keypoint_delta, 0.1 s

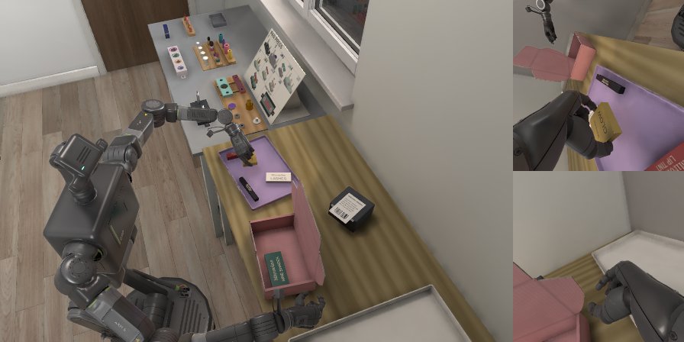R 148 1220 517, 27 55 79, 95 0 -32, 14, tips 15 26 124, 15 67 125, 7 43 74, -10 40 66, -22 39 59. L -67 1341 1219, 46 88 9, -20 0 98, 41, tips 15 -9 124, 15 -83 126, 7 -45 62, -10 -42 56, -22 -42 51. Base. Camera 2304, -2 76 65, 100 2 0

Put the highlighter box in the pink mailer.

R500500500496500501504500498t499500500i500500500m500500500r500500500l500500500 L502491464503500485497500515t501485499i501515499m500501501r500500501l501500501 B500500500
